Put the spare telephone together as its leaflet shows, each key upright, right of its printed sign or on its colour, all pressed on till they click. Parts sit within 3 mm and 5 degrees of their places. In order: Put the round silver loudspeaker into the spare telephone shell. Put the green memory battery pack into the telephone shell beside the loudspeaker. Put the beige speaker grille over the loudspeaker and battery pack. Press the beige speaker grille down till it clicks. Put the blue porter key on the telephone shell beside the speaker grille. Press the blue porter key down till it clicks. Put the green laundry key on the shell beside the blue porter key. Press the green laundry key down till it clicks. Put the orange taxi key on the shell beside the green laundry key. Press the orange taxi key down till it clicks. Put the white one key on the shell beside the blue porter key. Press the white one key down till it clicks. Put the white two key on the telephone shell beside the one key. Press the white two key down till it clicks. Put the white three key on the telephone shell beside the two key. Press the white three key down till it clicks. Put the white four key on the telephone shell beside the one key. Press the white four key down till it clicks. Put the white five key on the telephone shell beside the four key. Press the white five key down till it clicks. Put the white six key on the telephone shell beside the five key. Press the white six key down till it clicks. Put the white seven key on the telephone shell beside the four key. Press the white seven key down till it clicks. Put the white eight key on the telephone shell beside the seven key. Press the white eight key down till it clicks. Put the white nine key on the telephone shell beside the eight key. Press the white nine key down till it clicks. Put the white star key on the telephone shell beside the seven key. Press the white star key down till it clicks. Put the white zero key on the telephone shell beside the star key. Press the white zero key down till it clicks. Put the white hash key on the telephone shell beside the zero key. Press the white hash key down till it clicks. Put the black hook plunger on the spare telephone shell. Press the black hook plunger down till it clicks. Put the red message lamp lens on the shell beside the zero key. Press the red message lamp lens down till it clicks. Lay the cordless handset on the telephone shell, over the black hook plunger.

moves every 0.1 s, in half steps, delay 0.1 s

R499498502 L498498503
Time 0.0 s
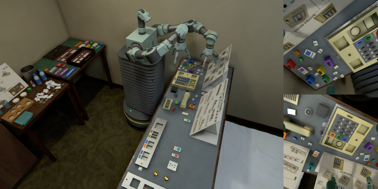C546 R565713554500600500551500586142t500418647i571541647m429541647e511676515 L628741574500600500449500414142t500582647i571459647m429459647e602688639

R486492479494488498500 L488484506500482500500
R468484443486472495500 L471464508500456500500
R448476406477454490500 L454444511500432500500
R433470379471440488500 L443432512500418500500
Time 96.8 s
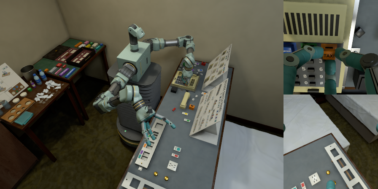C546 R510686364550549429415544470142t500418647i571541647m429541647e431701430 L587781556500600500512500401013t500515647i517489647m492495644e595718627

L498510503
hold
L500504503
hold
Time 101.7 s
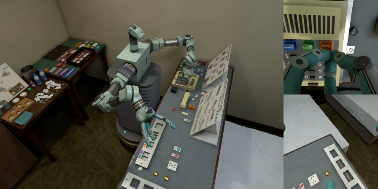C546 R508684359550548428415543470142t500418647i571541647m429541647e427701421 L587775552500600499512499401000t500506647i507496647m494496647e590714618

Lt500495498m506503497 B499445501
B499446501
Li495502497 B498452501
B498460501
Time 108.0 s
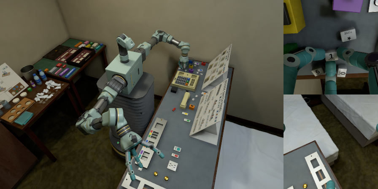C546 R494686329551549429415544470142t500418647i571541647m429541647e414701395 L592791624500600500503500400014t500519646i513490646m491494643e532718658

Li494508497m503502499
Li494509497
Lt500494498i497508497m500501500
hold
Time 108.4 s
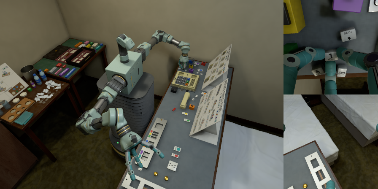C546 R493686329551549429415544470142t500418647i571541647m429541647e414701395 L592791624500600500503500400014t500518646i514490646m491495644e532718658

L499494502
L497484500i496508497
L498460499
L500424497
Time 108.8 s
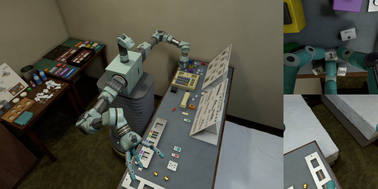C546 R494686329551549429415544470142t500418647i571541647m429541647e414701395 L592790624500600500503500400015t500518646i515490646m491495644e532718658

L497400478500498500500
L492404434t500493497i495509497m502501499
L488428386500496500500t500492497i494509497m503501499
Re503496500 L489458352500494500500t500491496i493510495e574478448
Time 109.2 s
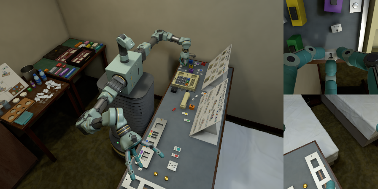C546 R493685329551549429415544470142t500418647i571541647m429541647e414701395 L592776618500600500504500400014t500518646i515491647m491495644e533716658

L487480338i492510495m502502499
L487496335500494500500
L484512345
L486534372500496500500
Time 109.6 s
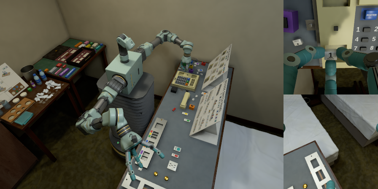C546 R494686329551549429415544470142t500418647i571541647m429541647e414701395 L590773589500600500508500400014t500518646i516491647m492495643e549713646

L488542406499496502500
L493532447
L495516476
hold
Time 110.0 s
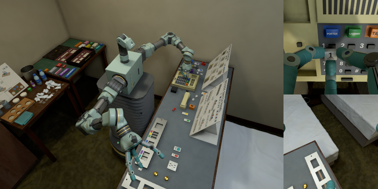C546 R494686329551549429415544470142t500418647i571541647m429541647e414701395 L589779576500600500509500400014t500518646i516491647m492495643e556714638

L499500502498500499500
hold
hold
L500504503
L500514503
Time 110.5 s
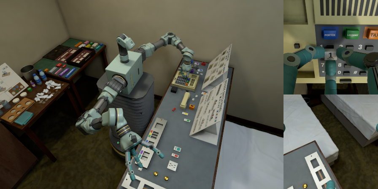C546 R493686329551549429415544470142t500418647i571541647m429541647e414701395 L589779576500600500509500400014t500518646i516491647m492495643e556715639

L500518503500498500500
L500516503
L500512503
L499512502
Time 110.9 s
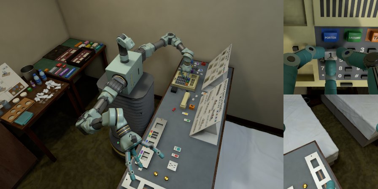C546 R493686329551549429415544470142t500418647i571541647m429541647e414701395 L589782576500600500510500400014t500518646i516491647m492495643e556716638

hold
L499504502
hold
hold
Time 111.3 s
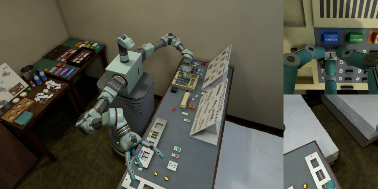C546 R493686329551549429415544470142t500418647i571541647m429541647e414701395 L589783577500600500510500401014t500518646i516491647m492495643e556716638

Lt500495498i495507497m500501500
Lt500499500i499501500m500501500
Lt500501500i501499500m499499500
Lt500502500i502499500m498499500
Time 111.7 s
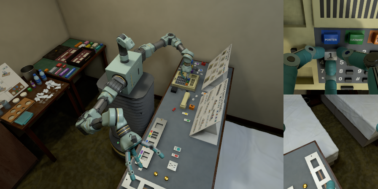C546 R493686329551549429415544470142t500418647i571541647m429541647e414701395 L589783577500600500510500401015t500518647i516490647m492495644e556716638

Lt500504500i504499500m497498500
Li503499500
Lm498499500
Lt500499500
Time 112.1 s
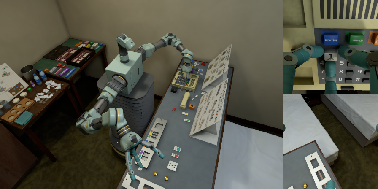C546 R494686329551549429415544470142t500418647i571541647m429541647e414701395 L589783576500600500510500401021t500522647i519489647m490494643e556716638

R498496503 L498492503m498499501
L498478503m497499501
L499470502m497498501
L499474502t500501500m495497502
Lm495497502
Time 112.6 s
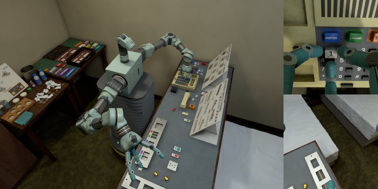C546 R493686329551549429415544470142t500418647i571541647m429541647e414701395 L589781577500600500510500401023t500521647i519489647m487493644e556716639

hold
Li500500499m497498501
hold
Lt500497500i497502500m501501501
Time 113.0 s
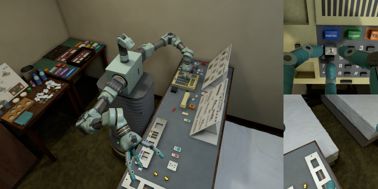C546 R493686329551549429415544470142t500418647i571541647m429541647e414701395 L589779577500600500510500401027t500522647i519489646m482489646e556715639

L500498500t500495500i496503500m503502500
L503498500t500495500m504502500
L504496498t500495500i495503500m505503500
Lt500495500i495502500m504502500
L504496498t500495500i495502500m504502500
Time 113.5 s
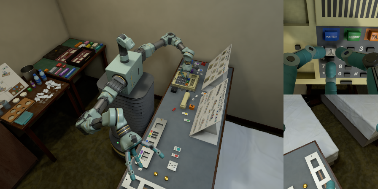C546 R493686329551549429415544470142t500418647i571541647m429541647e414701395 L590779576500600500510500401016t500516647i514492647m486492647e556715638

L503498500t500495500i495503500m505503500
L503504500t500495500i495503500
L502508501t500495500i495503500m505503500
L500516500t500495500i495503500m505503500
